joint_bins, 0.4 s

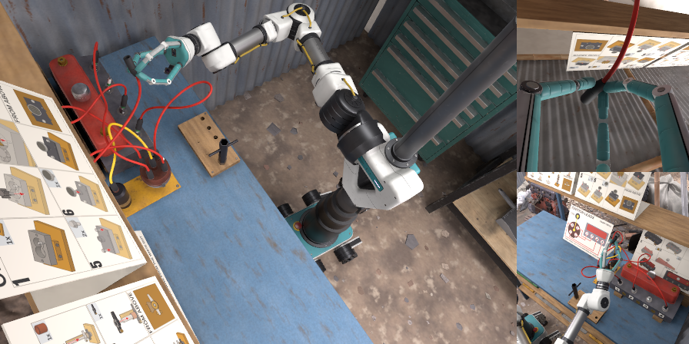R joints 114 107 -103 123 52 21 -34, 565 -440 470, 80 45 41, -57 77 27, 9, tips 0 -18 198, 5 4 196, -7 5 197. Torso joints 275. Camera 664 140 1218, -29 -28 -91, -87 47 13

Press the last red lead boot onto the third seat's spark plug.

142 133 122 133 157 112 119 19 128 128 128 128 128 128 128 128 128 128
